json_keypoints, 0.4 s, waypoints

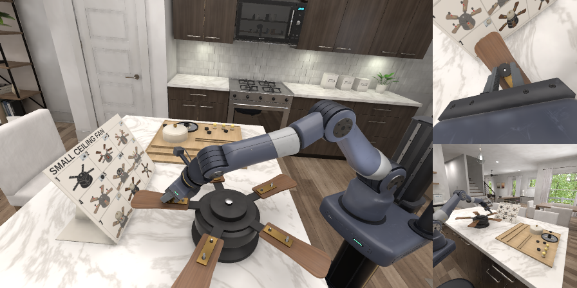R 772 -194 142, 43 -47 -77, -73 -68 0, 26. Base. Camera 871 327 614, -38 -79 -47, -91 40 7
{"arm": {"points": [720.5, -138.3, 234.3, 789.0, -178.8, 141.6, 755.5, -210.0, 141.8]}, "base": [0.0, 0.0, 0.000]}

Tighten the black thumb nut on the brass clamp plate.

{"arm": {"points": [751.4, -115.8, 234.8, 802.2, -179.8, 142.4, 748.3, -198.0, 142.9]}, "base": [-0.1, 0.1, 0.000]}
